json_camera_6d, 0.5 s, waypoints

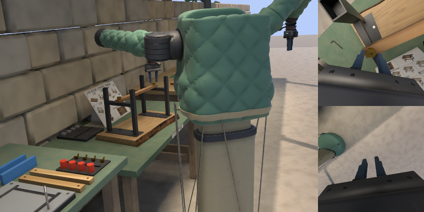R 880 -386 2185, 6 96 27, 68 -23 69, 22. L -40 -189 2422, 6 96 27, -93 15 -32, 36. Base. Camera 1491, -6 -96 -27
{"right": {"position": [0.880, -0.386, 2.185], "rotation": [-0.730, -0.145, 0.668, 0.681, -0.234, 0.694], "gripper": 0.022}, "left": {"position": [-0.040, -0.189, 2.422], "rotation": [0.351, 0.232, -0.907, -0.934, 0.153, -0.322], "gripper": 0.036}, "base": [0.000, 0.000, 0.000]}

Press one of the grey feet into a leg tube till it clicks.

{"right": {"position": [0.880, -0.386, 2.184], "rotation": [-0.730, -0.145, 0.668, 0.681, -0.235, 0.694], "gripper": 0.022}, "left": {"position": [-0.102, -0.219, 2.400], "rotation": [0.791, 0.119, -0.600, -0.609, 0.251, -0.753], "gripper": 0.036}, "base": [0.000, 0.000, 0.000]}
